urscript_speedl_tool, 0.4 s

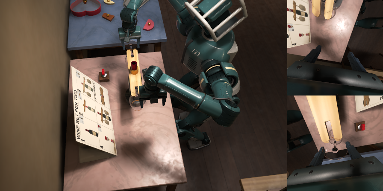R -81 1030 989, 1 100 1, -99 1 -12, 67. L 27 991 602, 1 100 1, 99 -1 11, 86. Base. Camera 1291, -1 84 55, 100 1 0

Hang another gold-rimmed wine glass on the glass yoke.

speedl(in_tool([0.005, -0.004, 0.002, 0.00, 0.00, 0.00]), a=5) # right
rq_move(114) # right
speedl(in_tool([0.000, 0.000, 0.000, 0.00, 0.00, 0.00]), a=5) # left
rq_move(55) # left
set_base([0.000, 0.000, 0.000])
